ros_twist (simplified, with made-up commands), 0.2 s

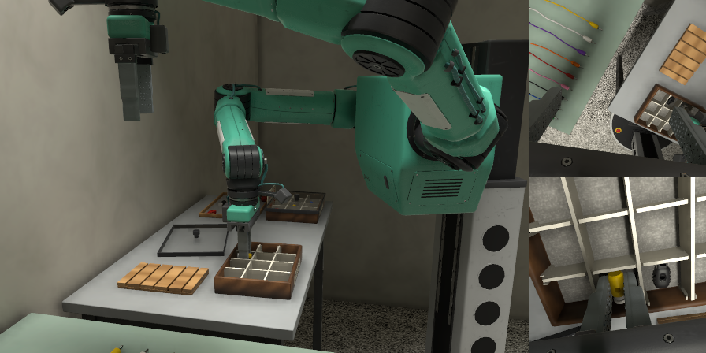R 462 90 34, 0 0 -100, 29 96 0, 13. L 622 343 374, 0 0 -100, 0 -100 0, 110. Camera 508 1000 419, -10 -97 -22, -99 10 -1

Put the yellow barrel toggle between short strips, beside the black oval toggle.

right_twist: {linear: {x: -0.001, y: -0.001, z: -0.046}, angular: {x: 0.00, y: 0.00, z: 0.00}}
right_gripper: {position: 0.000}
left_twist: {linear: {x: 0.000, y: 0.000, z: 0.000}, angular: {x: 0.00, y: 0.00, z: 0.00}}
left_gripper: {position: 0.110}
